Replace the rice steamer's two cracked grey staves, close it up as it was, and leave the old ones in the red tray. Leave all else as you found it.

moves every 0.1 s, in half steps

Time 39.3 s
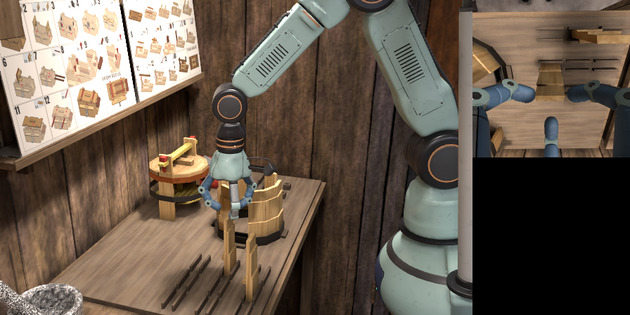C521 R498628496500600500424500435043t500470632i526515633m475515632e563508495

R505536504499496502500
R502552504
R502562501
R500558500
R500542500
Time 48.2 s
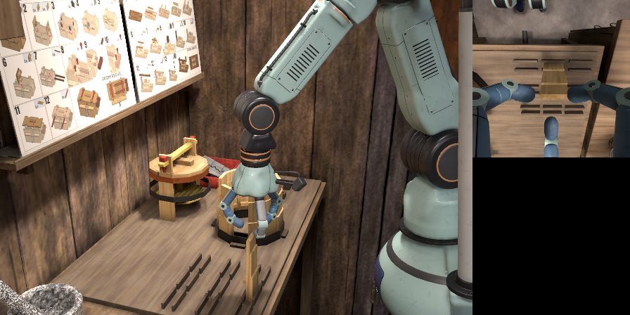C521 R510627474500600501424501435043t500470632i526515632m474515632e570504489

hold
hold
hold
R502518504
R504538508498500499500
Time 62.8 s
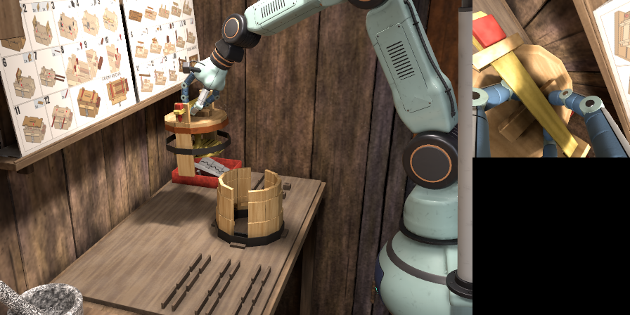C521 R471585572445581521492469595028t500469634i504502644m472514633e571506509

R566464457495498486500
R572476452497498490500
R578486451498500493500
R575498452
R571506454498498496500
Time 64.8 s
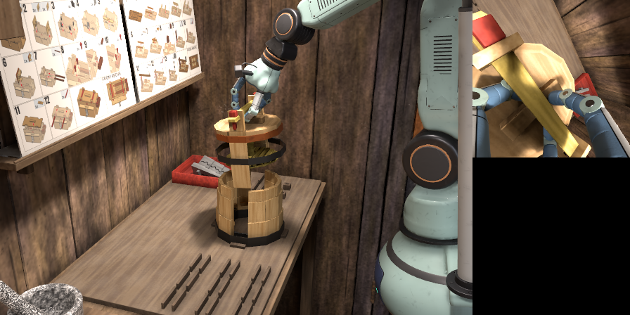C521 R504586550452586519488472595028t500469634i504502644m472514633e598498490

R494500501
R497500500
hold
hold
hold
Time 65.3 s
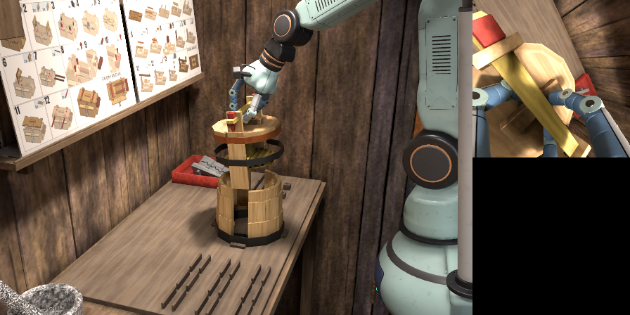C521 R503586550452585519488472595028t500469634i504502644m472514633e597498491

hold
hold
hold
hold
hold
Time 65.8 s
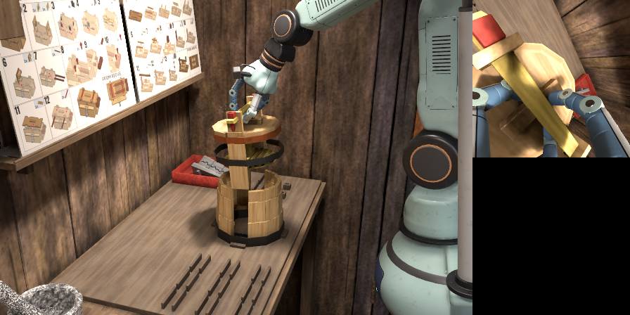C521 R503586550452586519488472595028t500469634i504502644m472514633e597498491

hold
hold
hold
hold
hold
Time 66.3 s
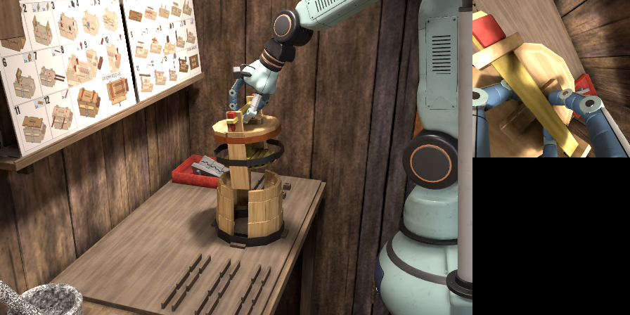C521 R503586550452586519488472595028t500469634i504502644m472514633e597498491

hold
hold
hold
hold
hold
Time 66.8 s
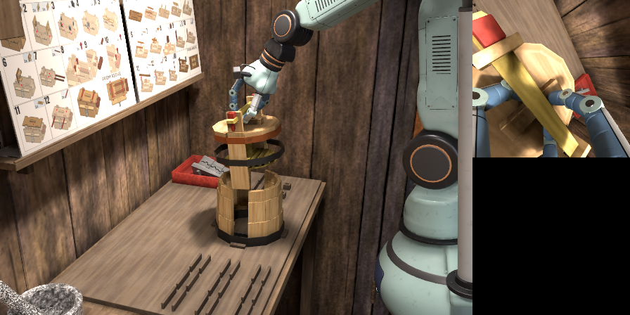C521 R503586550452586519488472595028t500469634i504502644m472514633e597498491

hold
hold
hold
hold
R503496500
R503496500498498499500
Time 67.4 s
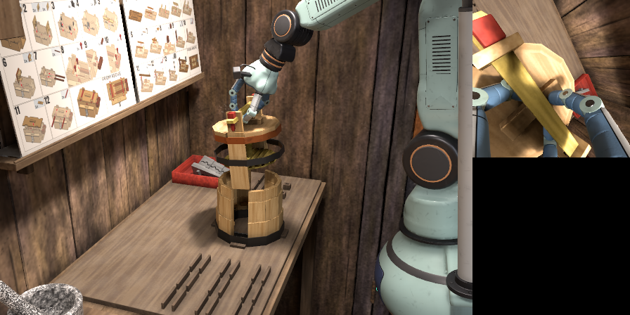C521 R503586550452586519488472595028t500469634i504502644m472514633e597498491

hold
R501498498
R500500500
R499502502
R497504500
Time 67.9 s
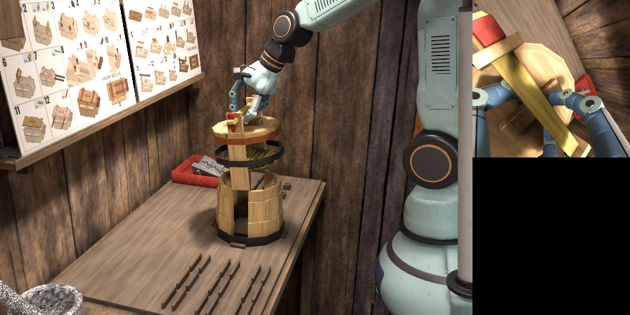C521 R503587550452586518487473595028t500469634i504502644m472514633e596498491

R497506500
R497506500
R497504500
R500502500
R500500500
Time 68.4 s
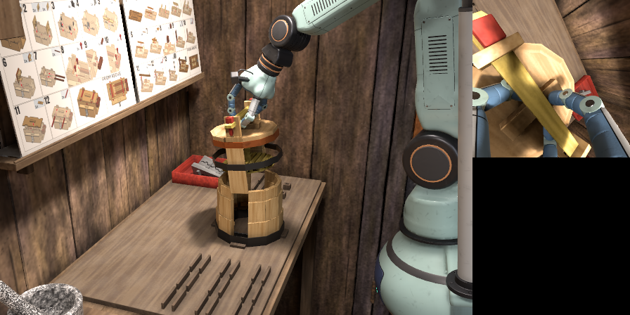C521 R502590551452586518487473595028t500469634i504502644m472514633e595498492

R503498500
R503498500
hold
hold
hold
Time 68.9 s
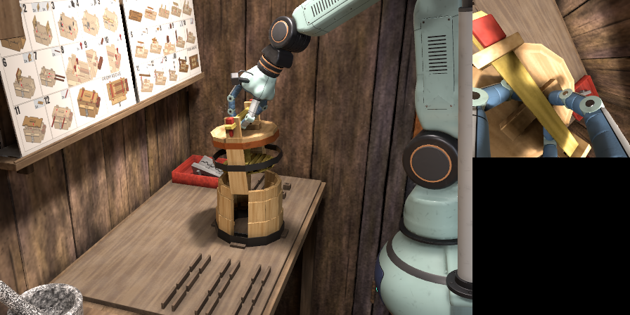C521 R502590551452586518487473595028t500469634i504502644m472514633e594498493

R504498498500500503500
R504500498501500506500
R507502498503500510500
R511506496505500514500
R514510495507500518500
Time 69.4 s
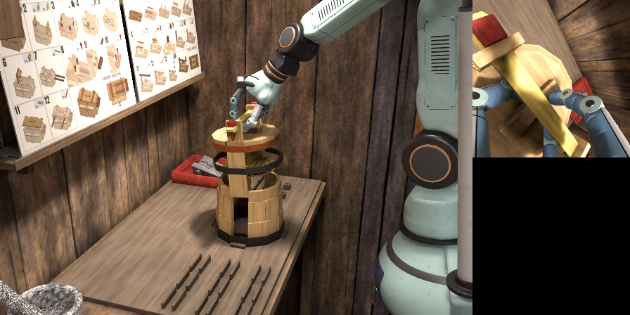C521 R503592550443580520490469595028t500469634i504502644m472514633e596498491

R516512495507500520500
R518514496507500520500
R515516497507500518500
R512518497505500514500
R511520496503500512500
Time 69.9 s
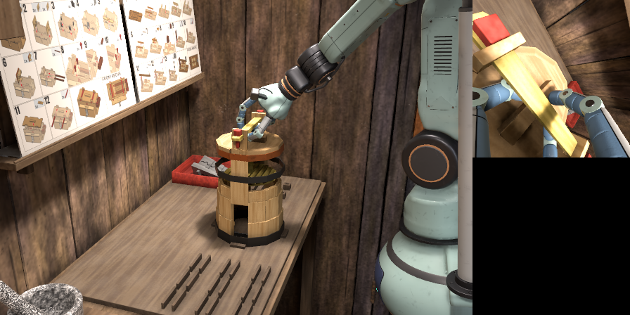C521 R506596549431568524496463593028t500469634i504502644m472514634e598497489

R507518498503500510500
R506514499504500505500
R503510500
R501506498
R500502497
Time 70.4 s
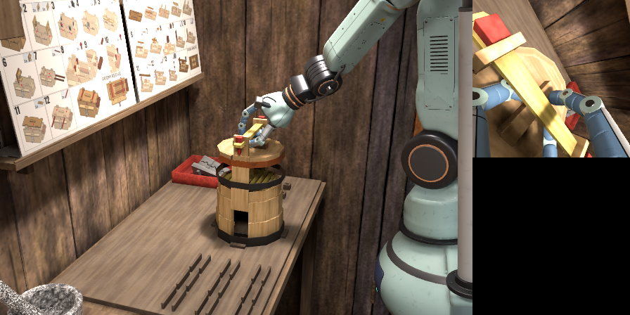C521 R506600549428565526497461592028t500469634i504502644m472514634e596498491

R501500498500500500500
hold
hold
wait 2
Ri509505502
Ri506504500
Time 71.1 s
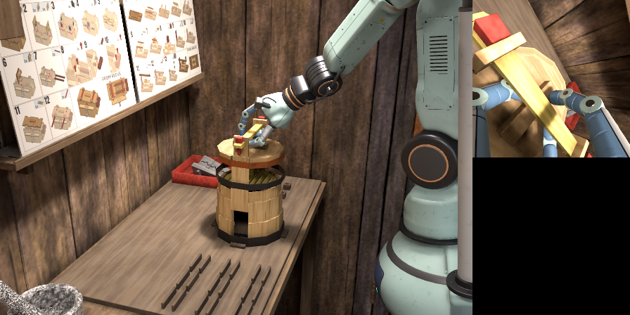C521 R506600549428564526498461592030t500469634i506503644m472514634e596498491

Ri506504500
Ri507504500
Ri509505501
Ri510505502
Ri510506502
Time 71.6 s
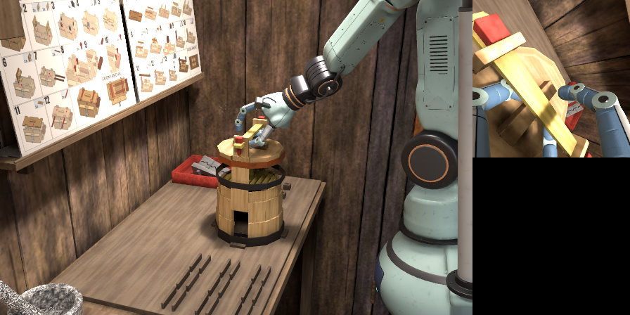C521 R506600549428564526498461592039t500469634i517510645m472514634e596498491

Ri510506502
hold
hold
hold
hold
R500498497
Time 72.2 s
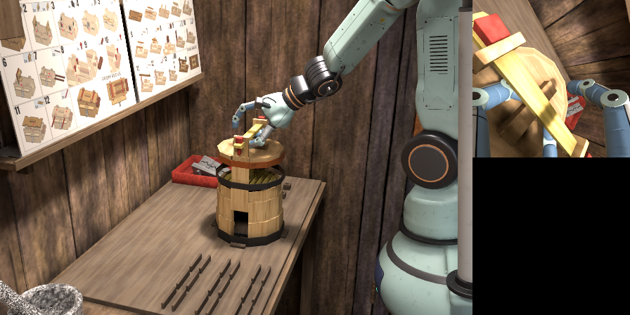C521 R506600549428564526498461592046t500469634i527516647m472514634e596498491

hold
hold
hold
R498510499
R496522499
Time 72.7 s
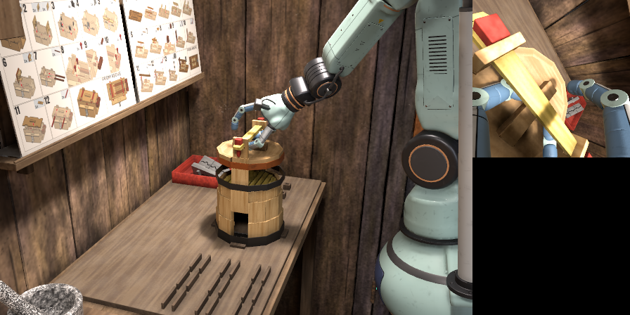C521 R506601549428564526498461592046t500469634i527516647m472514634e595498492

R497532500
R500538500
R501540498
R502540497
R502538497498500499500
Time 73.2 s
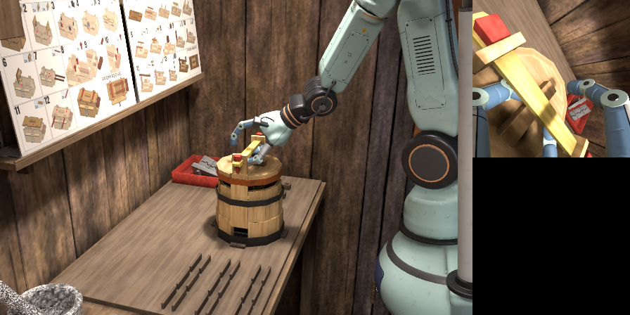C521 R505612549428564526498461592046t500469634i527516647m472514634e587500499

R501536498498500496500
R501530498497500490500
R501524498495500486500
R501520498495500486500
R500518500495500486500
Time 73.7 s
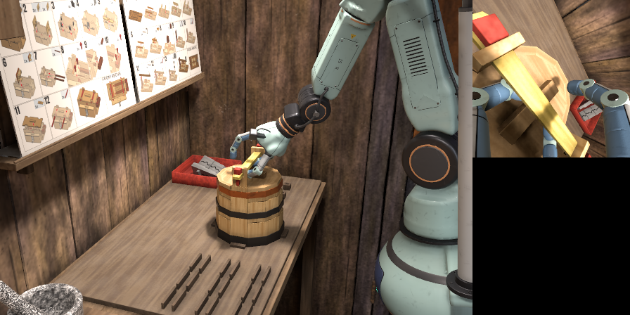C521 R505621549434571524494464593046t500469634i527516647m472514634e581502503

R500510500
hold
hold
R500506497495500486500
R498514499491500475500
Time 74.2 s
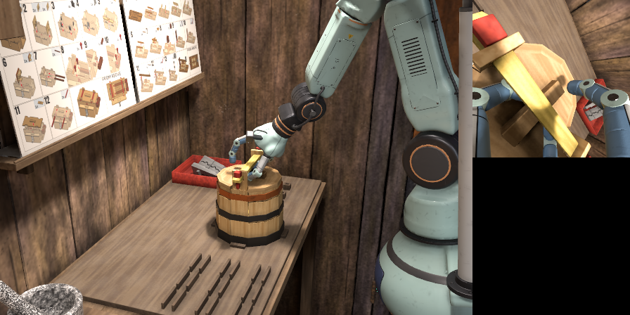C521 R505623549440577521491468594046t500469634i527516647m472514634e580502504

R499512502495500481500
R502506501
R506504499i510506500
R510502497
R519502492i510506500
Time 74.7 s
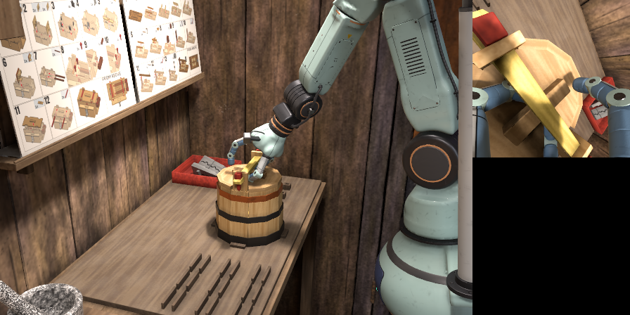C521 R507625549445581520489470595051t500471633i535520647m473514633e579502505

R529500489
R530502490
R526504489
R522502491
R520496493
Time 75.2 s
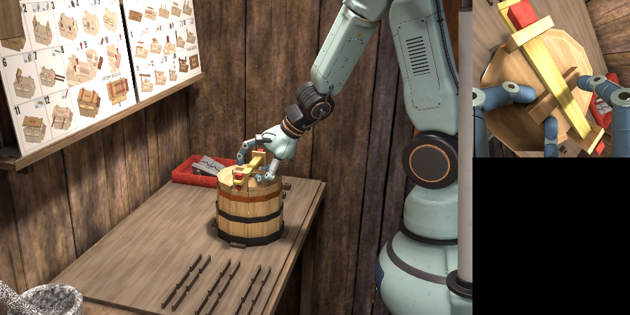C521 R514625546445581520489469595053t500471633i539523647m475515633e582501502

R518486493
R511478496
R507474498500502500500
R503474500
R502482501
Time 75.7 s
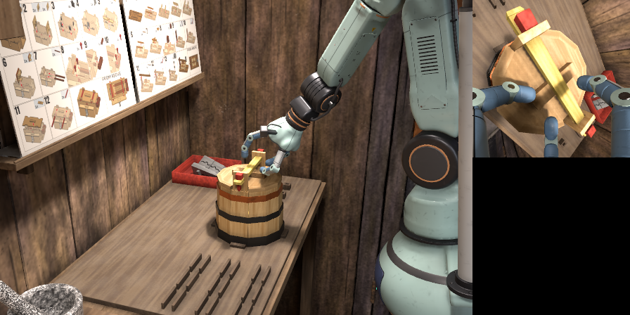C521 R516619546445581520490470595053t500471633i539523647m475515633e589499497

hold
hold
hold
hold
R498480499t500498503i498498497m490506510
R498458499t500486512i508504500m479512514
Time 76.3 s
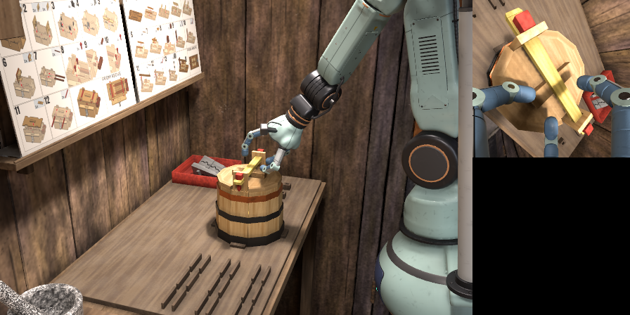C521 R516618546445581520490470595053t500471633i539523647m474515633e591499496

R498438499500500503500t500467513i519511500m472516511
R498424499t500458509i528517501m470517505
R500418500t500465504i521512501m477513502
R502420501t500480500i516509499m483510500
R502436501
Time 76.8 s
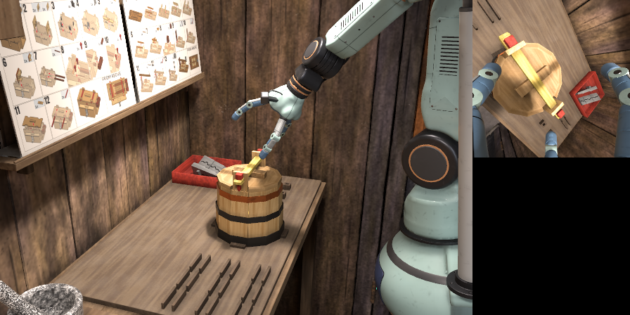C521 R516597545444580520490470595139t500422648i567539647m433539647e604497485

R502454501t500495499
R499474502
Rt500499500
hold
Rt500501500
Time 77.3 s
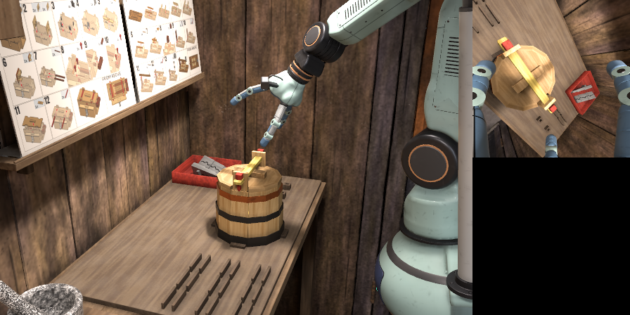C521 R516591546445581520490470595142t500418647i571541647m429541647e607497482

hold
hold
hold
hold
hold
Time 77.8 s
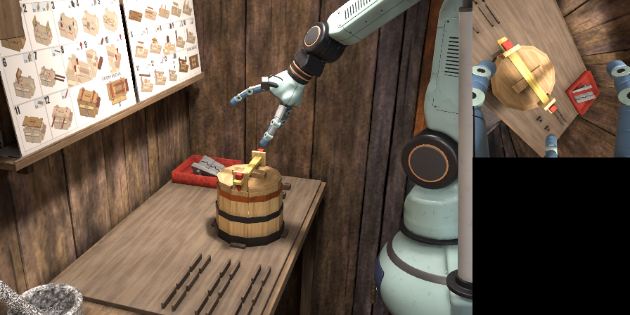C521 R516591546444581520490470595142t500418647i571541647m429541647e607497482

done
